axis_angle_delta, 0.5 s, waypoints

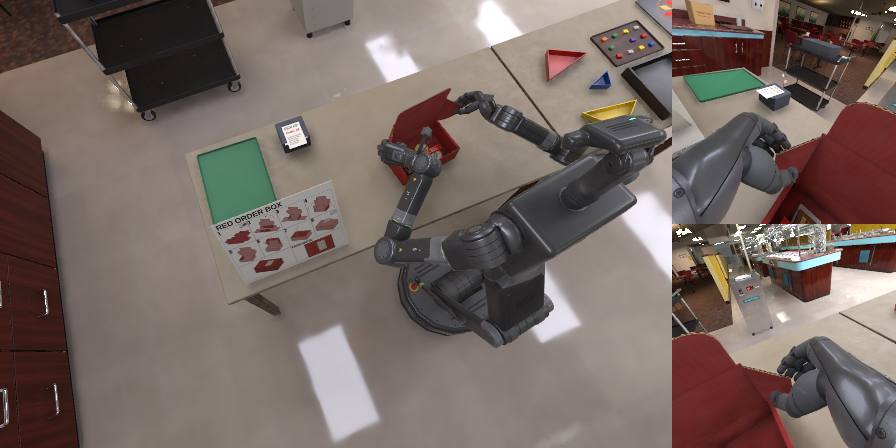R 516 -161 195, 55 47 -68, 67 -74 3, 25, tips 15 27 125, 21 67 125, 4 67 125, -12 68 121, -27 70 109. L 509 143 195, 59 -42 -68, -60 -80 -3, 26, tips 15 -26 125, 21 -67 126, 4 -67 125, -12 -68 121, -28 -70 109. Base. Camera -36 659 1309, 32 -15 -94, -50 -86 -3

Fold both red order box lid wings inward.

right position: -0.1 0.1 0.0; gripper: 2.5; thumb: 0.1 0.0 0.0; middle: 0.0 0.0 0.0; ring: 0.0 0.0 0.0; little: 0.0 -0.1 0.0
left position: -0.1 0.1 0.0; rotation: -0.57 -0.52 0.64 0.3; gripper: 2.6; thumb: 0.0 0.0 0.0; index: 0.0 0.0 0.0; middle: 0.0 0.0 0.0; ring: 0.0 0.0 0.0; little: 0.0 0.0 0.0
base: 0.0 -0.1 0.0
